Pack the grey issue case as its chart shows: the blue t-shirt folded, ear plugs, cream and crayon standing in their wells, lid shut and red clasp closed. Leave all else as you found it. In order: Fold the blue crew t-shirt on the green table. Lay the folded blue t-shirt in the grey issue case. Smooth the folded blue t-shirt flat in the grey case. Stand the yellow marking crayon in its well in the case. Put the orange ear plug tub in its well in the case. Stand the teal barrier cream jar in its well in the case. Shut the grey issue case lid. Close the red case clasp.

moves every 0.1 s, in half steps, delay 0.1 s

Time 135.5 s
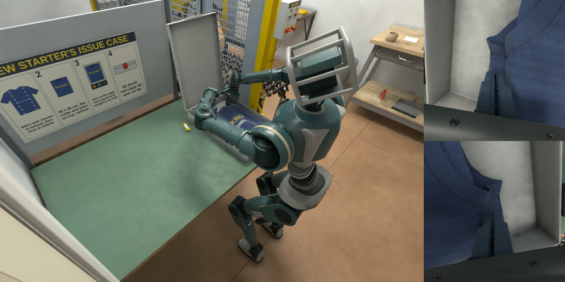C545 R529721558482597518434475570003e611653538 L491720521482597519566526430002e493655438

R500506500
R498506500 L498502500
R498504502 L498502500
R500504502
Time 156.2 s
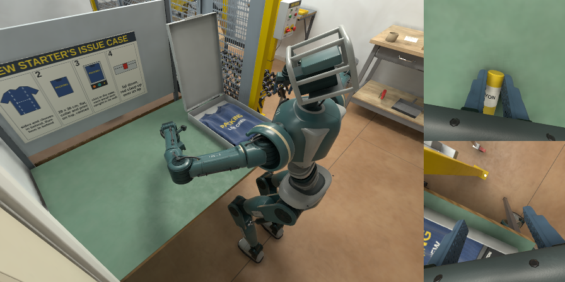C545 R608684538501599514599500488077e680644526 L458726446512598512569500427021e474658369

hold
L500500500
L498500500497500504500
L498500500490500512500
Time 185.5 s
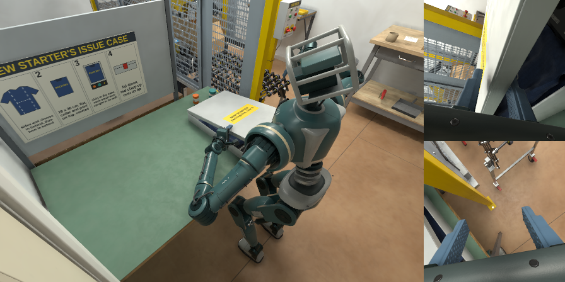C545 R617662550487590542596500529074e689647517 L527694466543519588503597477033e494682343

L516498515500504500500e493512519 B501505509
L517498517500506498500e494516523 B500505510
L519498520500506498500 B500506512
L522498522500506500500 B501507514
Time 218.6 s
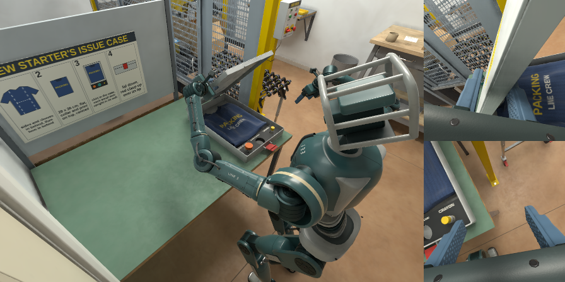C545 R628673504481591537589500545085e703649460 L504642490543532585557563448033e497657379

R547470512498524500500 L520524477508504510500
R547468512498524498500 L523528476510504512500
R543470508498522498500 L523532474510504512500
R533476506498518500500 L525536472510506512500
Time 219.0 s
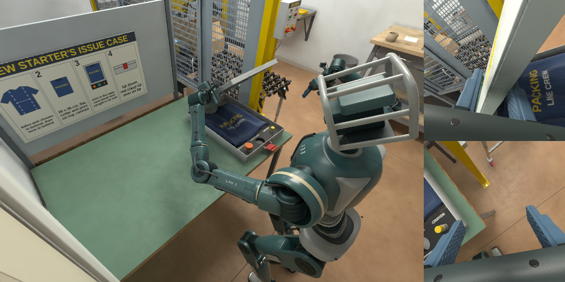C545 R638666506488592538596500528085e705649458 L508648485542530586550571451033e495665373

R522484504500512500500 L525538472512506512500
R512494502 L525540472512506512500
R504498501500502498500 L523544472512506514500
L523546472512506514500
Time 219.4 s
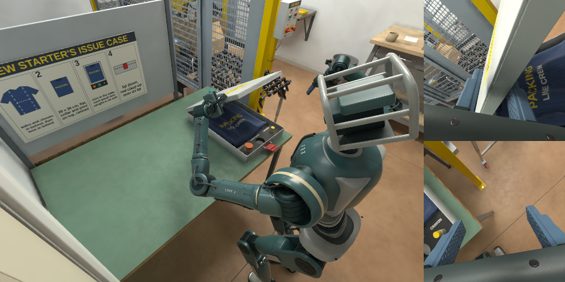C545 R643664507491592538598500521085e705649457 L514657478543526586541580456033e494675365

R498500500 L523548474512504514500
L523550476511504516500
L520550477511506516500
L518550479512506514500
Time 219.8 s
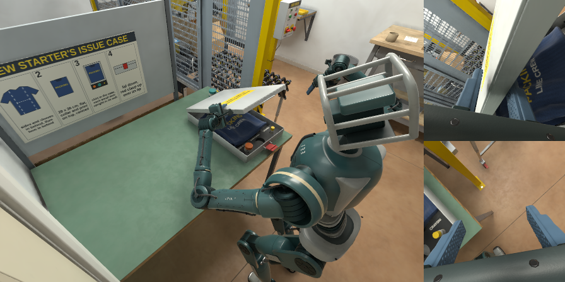C545 R642664507492592538598500521085e705649458 L519668473543524587529588462033e495684357

L518552479512504514500
L516550480510504514500e508526469
L515548484510504514500e509522473
L513546486510504514500
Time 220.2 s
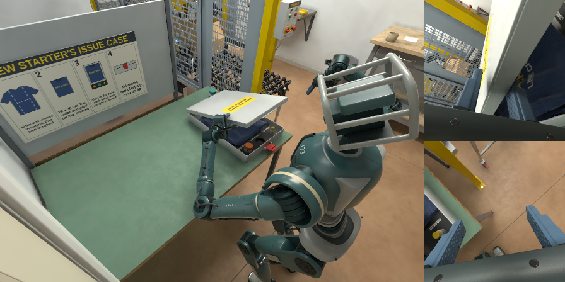C545 R642664507492592538598500521085e705649458 L523680469543521588517593469033e497691350

L510544488508504512500
L508540489506504511500
L508538491506502511500
L505534493506502509500
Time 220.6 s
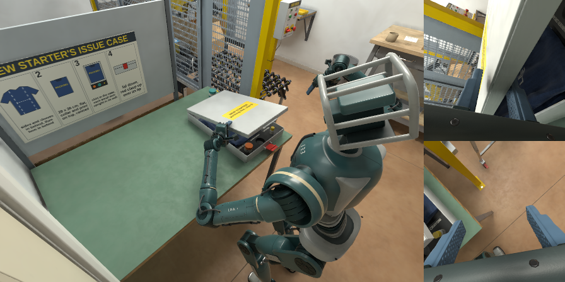C545 R642664507492592538598500521085e705649458 L525689466543520588507596474033e500696346

L505526495505502507500
L503510496
L500502498
hold
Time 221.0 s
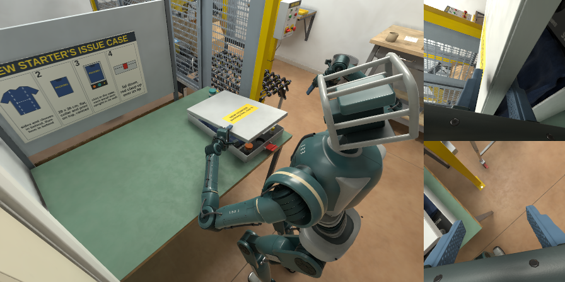C545 R642664507492592538598500521085e705649458 L526694465543520588503597477033e502699344

hold
L502498500
L512498500500502500500 B502500504
L524498502500504500500 B506500509
L530498503500506498500 B509499513
L532498504500506498500 B509499515
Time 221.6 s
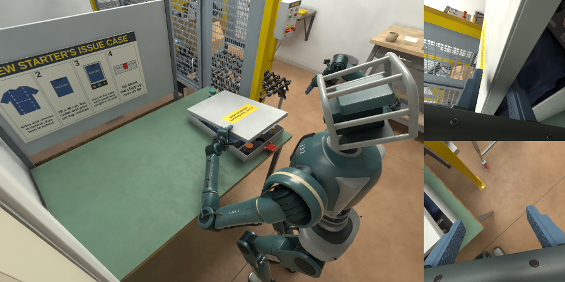C545 R640664508492592538598500522085e703649460 L527694465543520588503597477033e502699344

L528498505500504500500 B508500514
L520498504500504500500 B506500509
hold
L502498500 B500500501
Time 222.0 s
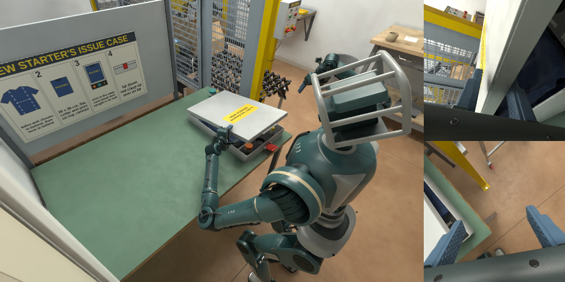C545 R632664512490592538597500526085e697649466 L526694465543519588503597477033e502700344

L504498501 B500500502
L508498501 B502500503
L510498500500502500500 B503500504
L512498500 B503500505
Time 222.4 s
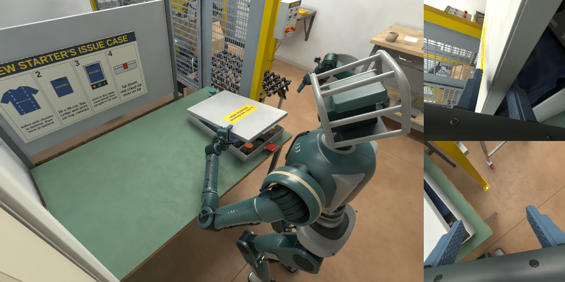C545 R630664513490592538596500526085e696649467 L526694465543520588503597477033e502700344

L514498501500502500500 B504500506
L516498501500504500500 B504499507
L518500501500504500500 B505499508
L522500504500504500500 B506500509
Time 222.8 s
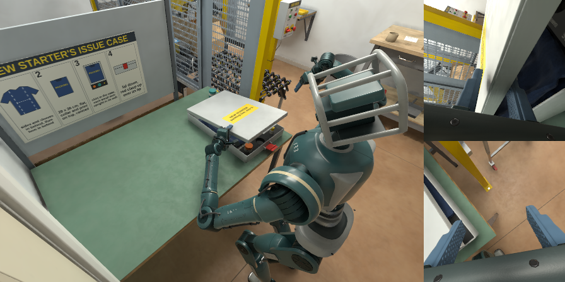C545 R627664514489592538596500528085e693649470 L526694465543520588503597477033e501700344

L524498504500504500500 B506500510
L524498504500504500500 B507500511
L526498503500504500500 B507500512
L528498503500506498500 B508499512
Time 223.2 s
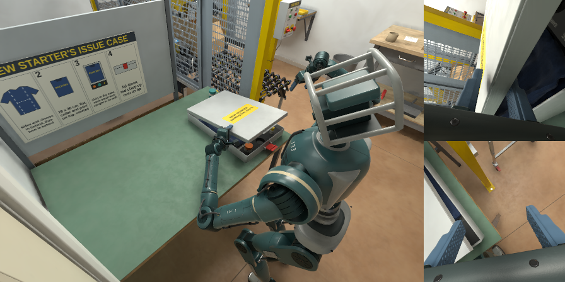C545 R620664517488592537595500531085e688649474 L526694466543520588503597477033e501701345

L530498503500506500500 B508499513
L534498504500506500500 B509500514
L536498504500506500500 B509500515
L536500504500506500500 B509499515
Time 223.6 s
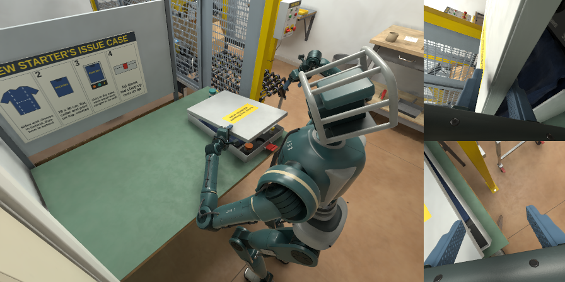C545 R612664520487592537594500535085e681649480 L526694466544520588503597477033e500702345

L536500504500506500500 B510499516
L538498505500508500500 B510500516
L538498505500508498500 B510500517
L538498505500506500500 B510500517
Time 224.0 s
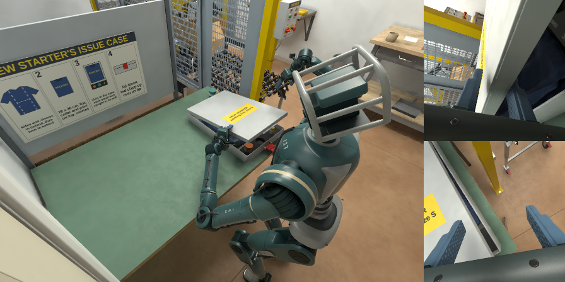C545 R601664523485592536592500539085e672649487 L527694466544520588503597477033e500702345

L538500503500506500500 B511499517
L538498503500508500500 B511499517
L540498505500508500500 B511499518
L540498505500506500500 B511500518
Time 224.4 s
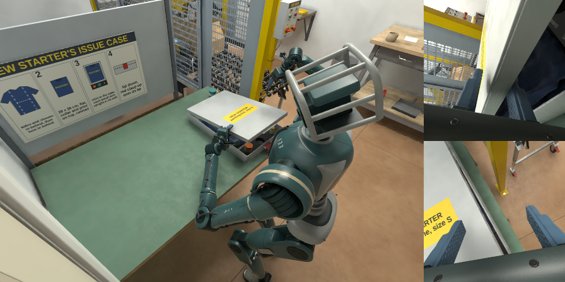C545 R590664526483592535590500544085e663649494 L527694466544520588503597477033e499703346

L538498505500506500500 B511500517
L538498505500508500500 B510500517
L538498505500508500500 B510499517
L536498504500506500500 B510499516
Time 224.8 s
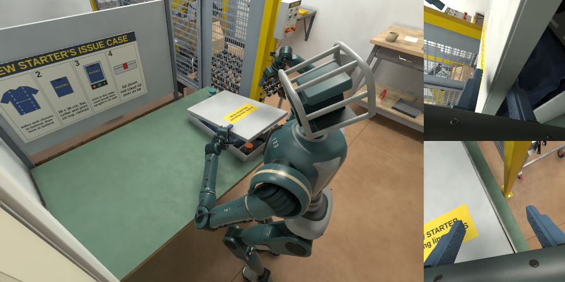C545 R578664528481592534587500549085e652649500 L527694466544520588503597477033e498704346

L536498504500506500500 B510499516
L536500504500506500500 B510500516
L536500504500506500500 B510500515
L532498504500506498500 B509500515
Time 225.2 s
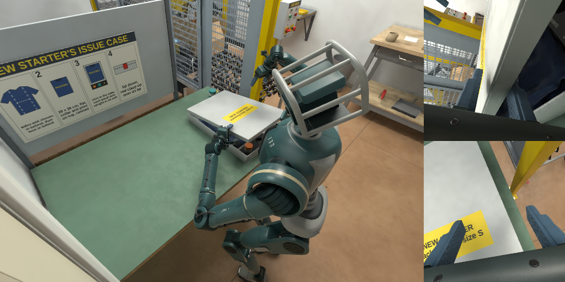C545 R566664530479592533585500553085e642649505 L527694466544520588503597477033e498705347

L530498503500506500500 B509499514
L530498503500506500500 B508499513
L528498505500506500500 B508500513
L526498505 B507500512
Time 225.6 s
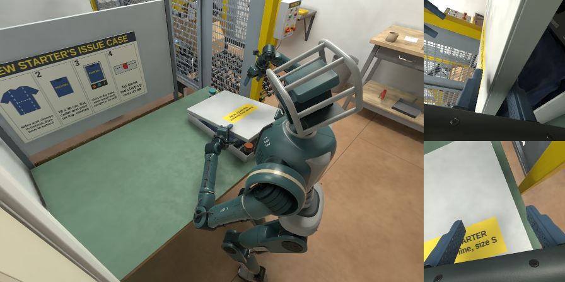C545 R557664531478592532582500557085e634649509 L527694466544520587503597476033e497706347

L524498502502504500500 B507500511
L522500502500504500500 B506500510
L520500502500504500500 B506500509
L518498501500504500500 B505499508
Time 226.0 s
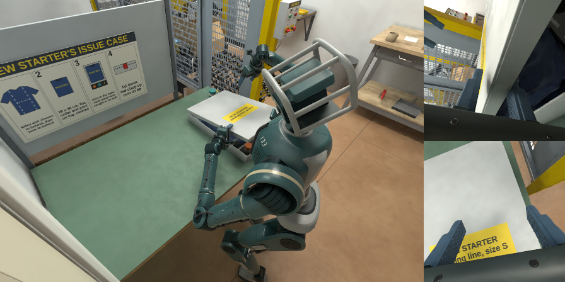C545 R549664531477592532580500560085e626649512 L526694466544520588503597477033e497706347

L514498502 B504499507
L512498502500502500500 B504500506
L512500502500502500500 B503500505
L508500501 B502500504
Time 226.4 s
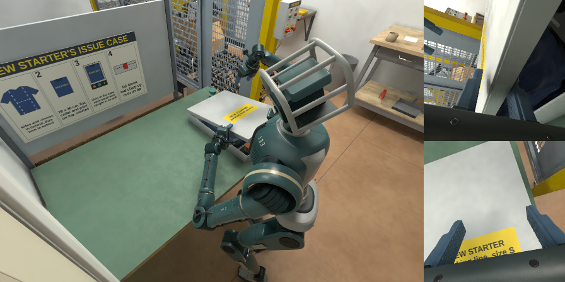C545 R544664531476592531579500562085e622649514 L526694467544520588503597477033e496707348

L506500501 B502500503
L504498501500502500500
hold
hold
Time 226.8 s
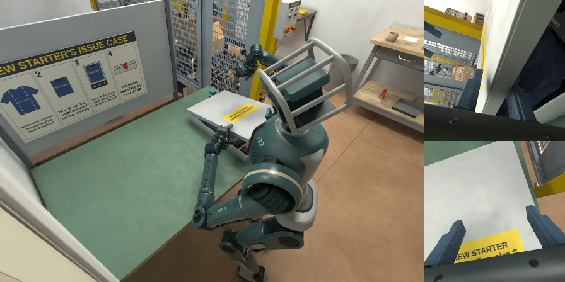C545 R541664531476592531578500562085e620649515 L526694467544519587503597477033e496707348

R494500513 L500500500
R487502526
R481506539
R475506550
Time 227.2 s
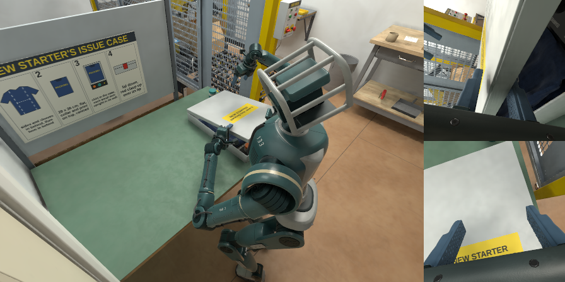C545 R540664534476592531578500562085e619648516 L526694467545519587503597477033e496707348

R472508554
R474510552
R475512550
R475514548
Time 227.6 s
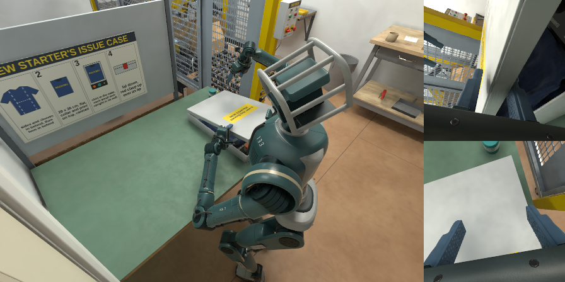C545 R535666546476592531578500562085e614647518 L526694467545520587503597477033e496707348

R475516546
R475516546
R478518545
R478520541
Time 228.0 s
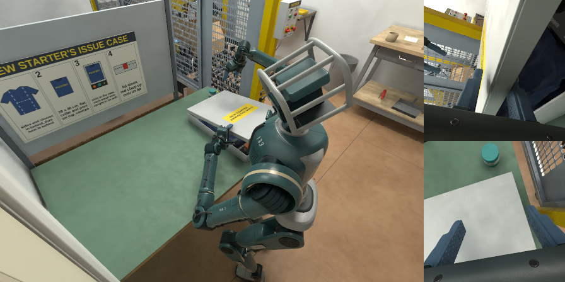C545 R529669556476592531578500562085e608646520 L526694467544520587503597477033e496707348

R477520538500498500500
R477522538
R479524537
R479526537
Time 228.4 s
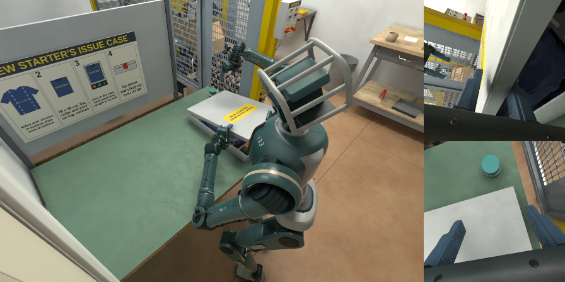C545 R524674566476592530578500563085e602645521 L526694467545520587503597477033e496707348

R479526535
R480526531
R481528529
R479528529
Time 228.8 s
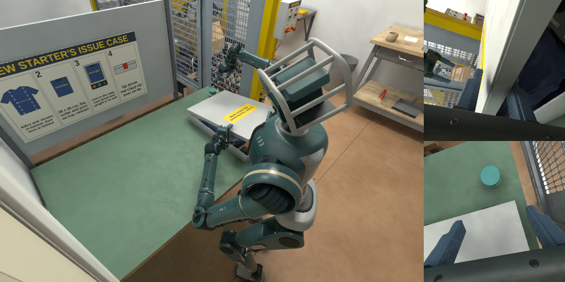C545 R520680573476592530578500563085e596645523 L526694467545520587503597477033e496707348

R479528527
R481530525
R481530525
R482530523
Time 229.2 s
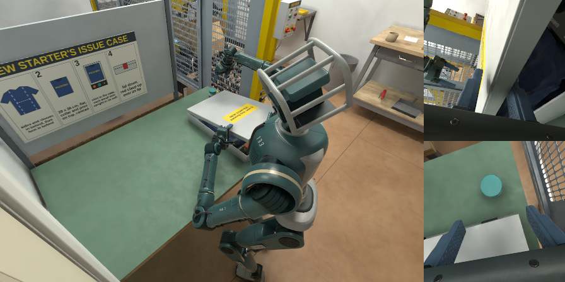C545 R515686580476592530578500563085e590646523 L526694467545520587503597477033e496707348

R480530519e475498502 Le500500500
R481534517
R483536517
R485544516
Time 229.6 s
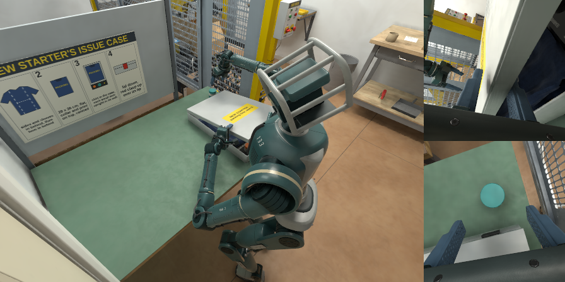C545 R511693584476592530578500563085e584646523 L526694467544520587503597477033e496707348

R485546516
R487546514
R488540508
R493528505
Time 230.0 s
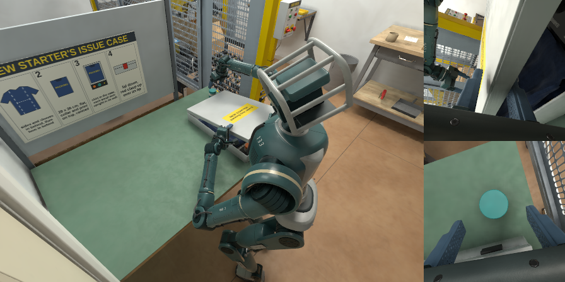C545 R507703588476592530578500563085e578649523 L526694467545520587503597477033e496707348

R497514504
hold
hold
hold
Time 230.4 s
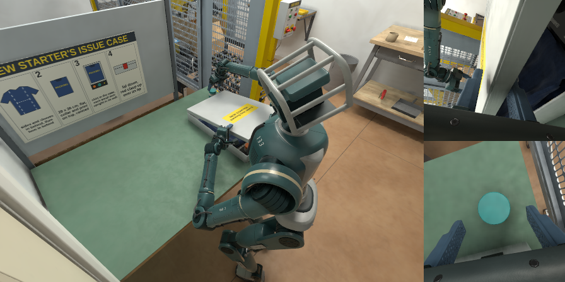C545 R507707589476592530578500563085e576651523 L526694467545520587503597477033e496707348

R497508504500500502497
R493518507500500502493
R491526506
R492528509500498500496
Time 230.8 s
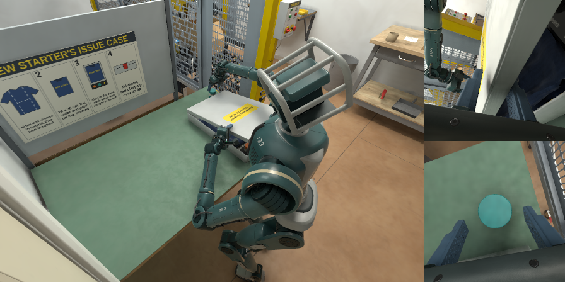C545 R505710590475592530578500563078e574652523 L526694467545520587503597477033e496707348

R492530511
R490530508500500500495
R491526506
R495520507
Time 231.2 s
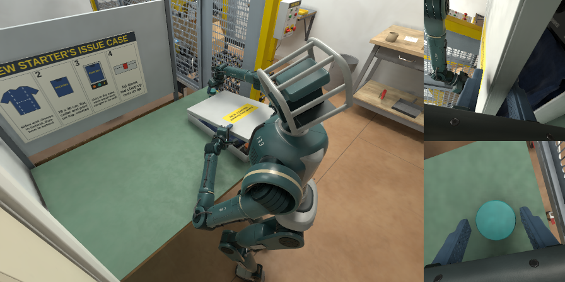C545 R503716592475592530577501564069e568655521 L526694467545520587503597477033e496707348

R499512504
hold
hold
R500500502500500500493
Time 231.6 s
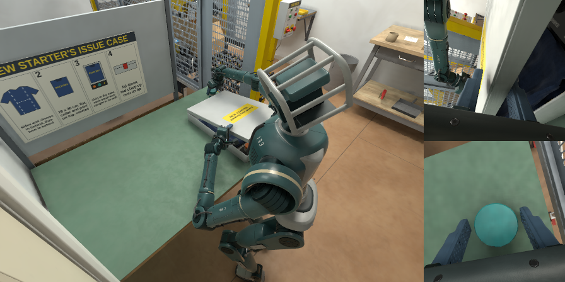C545 R503718592475592530577500564069e566656521 L526694467545520587503597477033e496707348

hold
R500500500500500500495
hold
hold
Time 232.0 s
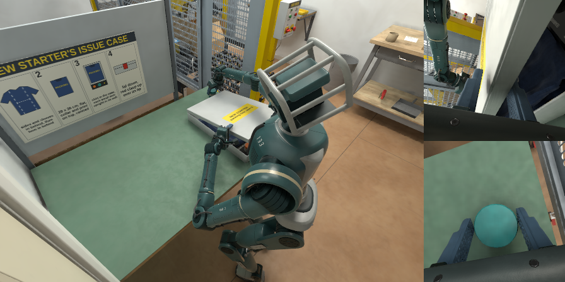C545 R503719593475592530577500564059e565656520 L526694467545520587503597477033e496707348

R500500500500500500493
hold
R500500498500500500493
hold
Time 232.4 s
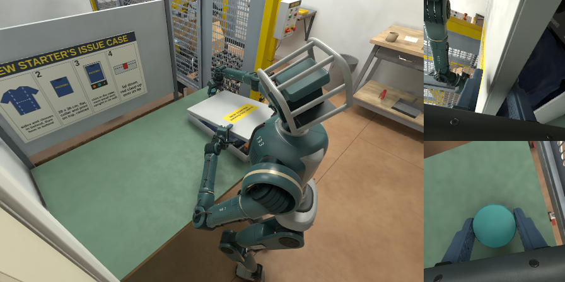C545 R503719593475592530577500563051e565656520 L526694467545520587503597477033e496707348

R500500500
hold
R500500500500500500493
R500500500500500500504
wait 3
R500488500
R500474502
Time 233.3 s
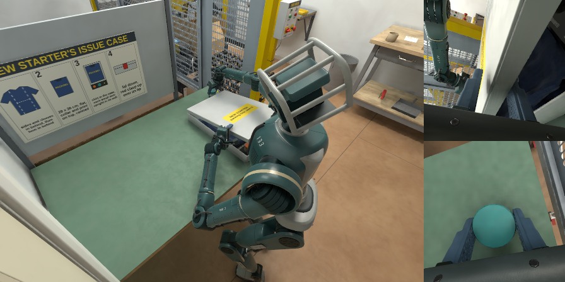C545 R503719592475592530577500563051e566656521 L526694467545520587503597477033e496707348

R500460502
R500450500
R500446498
R500450500
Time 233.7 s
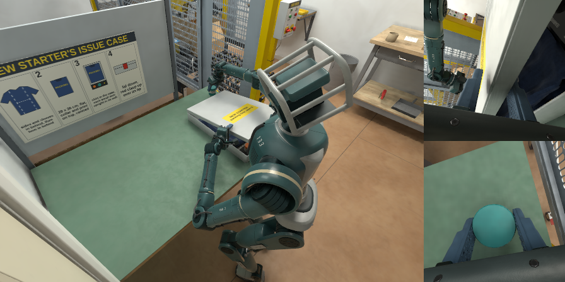C545 R503711593475592530577500564051e567653521 L526694467545520587503597477033e496707348

R500454500
R500454498
R505454493
R510456488
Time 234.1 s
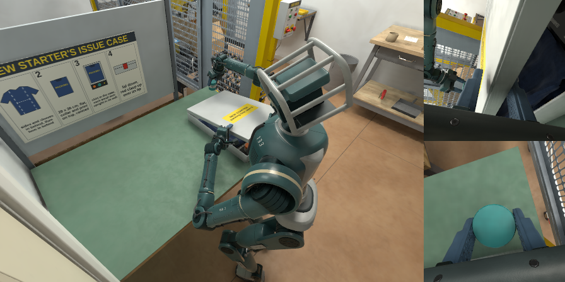C545 R503700592475592530577500563051e568649522 L526694467545520587503597477033e496707348

R515458482
R518460477
R523462472
R526462468
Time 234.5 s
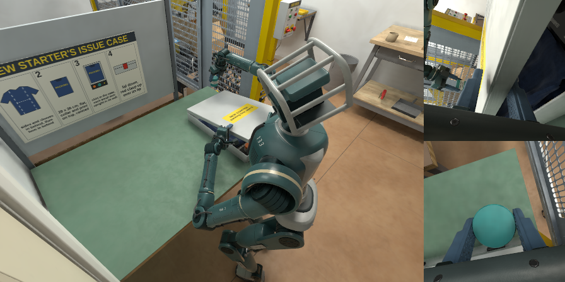C545 R506691588475592530577500563051e576646523 L526694467545520587503597477033e496707348

R526464466
R524466466
R522468467
R522472469
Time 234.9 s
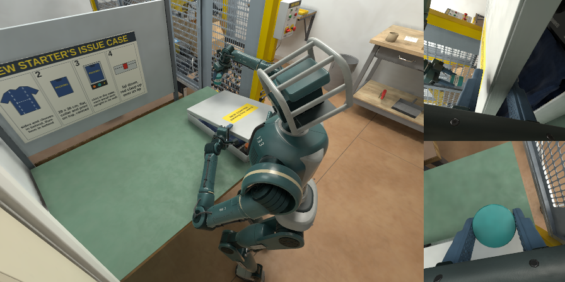C545 R512683581475592530577500563051e587645523 L526694467545520587503597477033e496707348

R522474469500498500500
R522472467
R522472467500498500500
R520474467
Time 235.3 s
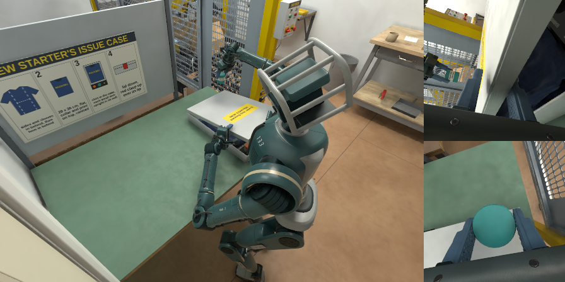C545 R517677574474592530577500564051e594644523 L526694467545520587503597477033e496707348

R521476465
R521476465498498500500
R519476465
R519476463500498498500
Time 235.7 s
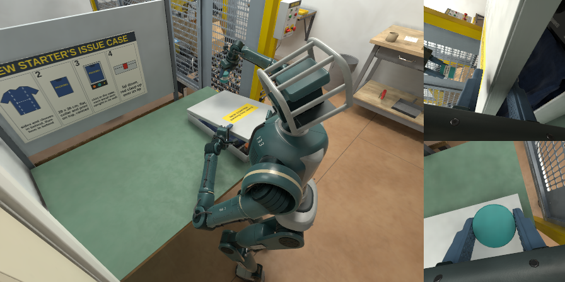C545 R521672566474592530576501565051e600645522 L526694467545520587503597477033e496707348

R521476461
R521478461500498500500
R520480459
R520480459
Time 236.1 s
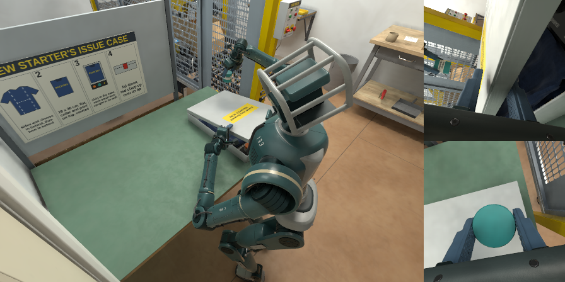C545 R526667557474592530575500566051e605645521 L526694467545520587503597477033e496707348

R520480459498498500500
R520482457
R520482455500498500500
R520484455
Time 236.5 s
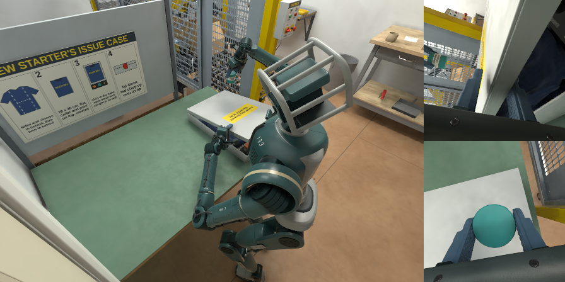C545 R530662548474592529574500567051e609646519 L526694467545520587503597477033e496707348

R520486455500498500500
R521486453
R521488453
R521490453500498500500
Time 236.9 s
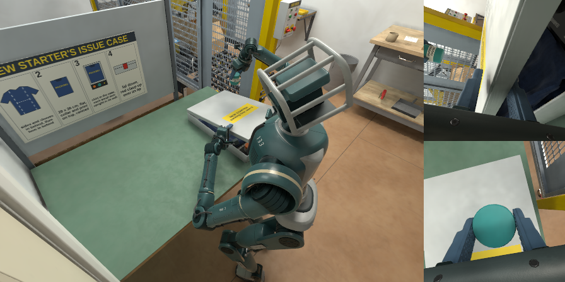C545 R535659538473592529574500568051e613646518 L526694467545520587503597477033e496707348

R517492462
R511494472
R507498485
hold
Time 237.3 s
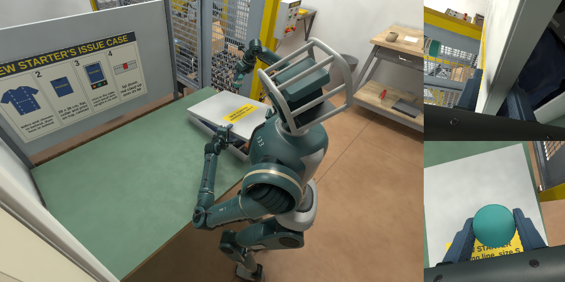C545 R538657529473592529573500568051e616647517 L526694467545520587503597477033e496707348

hold
hold
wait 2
R498498500
hold
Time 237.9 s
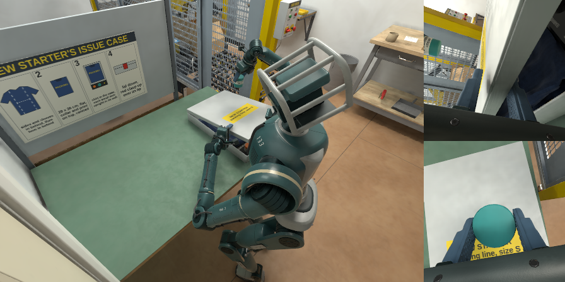C545 R538658529473592529573500568051e616647517 L526694467545520587503597477033e496707348

hold
R500500500
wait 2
L498498500
L494498499 B498500498
L490498500500498500500 B497500497
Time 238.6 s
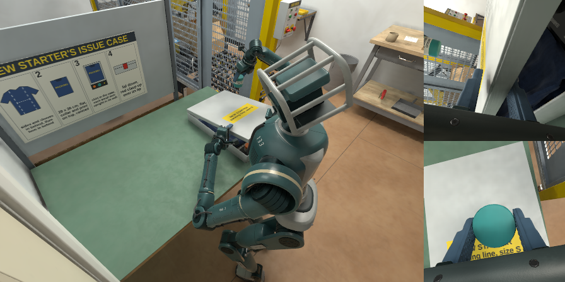C545 R538658529473592529573500568051e615647517 L526694467545520587503597477033e496707348

L486500499 B496500496
L484500499500498500500 B495500495
L480500498 B493500494
L478498500500496500500 B492500493
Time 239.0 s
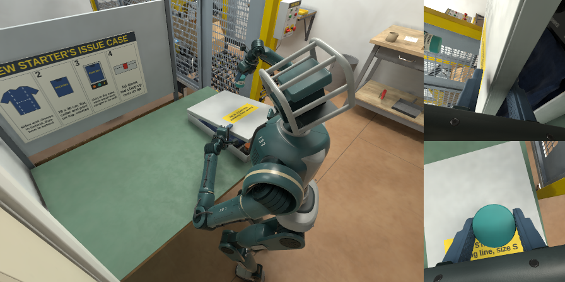C545 R541658528473592529574500567051e619647516 L526694467545519587503597477033e497706347

L474498499 B492500491
L472498499500496500500 B491500490
L468498498500494500500 B489500490
L464500500500494500500 B488500489
